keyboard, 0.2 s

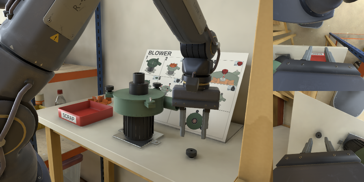R 149 234 533, 0 100 0, -96 0 27, 42. L -341 124 693, 0 100 0, -72 0 69, 42. Base. Camera 304, 0 23 97, 100 0 0

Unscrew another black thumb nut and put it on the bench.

R> a1 r46 w1 e16
